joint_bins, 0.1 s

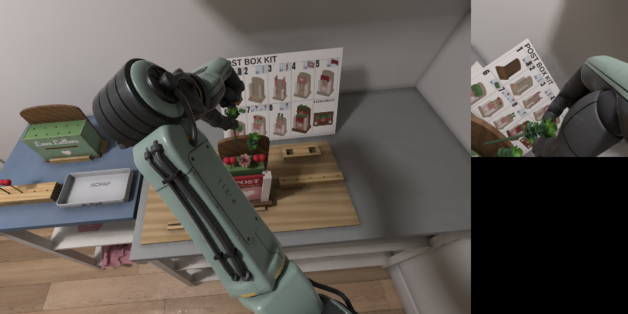R joints -25 18 111 -49 -95 12, 629 68 1161, 8 -49 -87, 95 -23 22, 10, tips 19 34 149, 21 75 151, 8 53 81, -13 50 72. Torso joints 815. Base. Camera 283 143 1506, 56 -12 -82, -28 -96 -5

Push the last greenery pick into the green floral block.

128 128 127 128 129 129 0 128 128 128 128 128 128 128 128 128 128 128 128 128 128 128 128
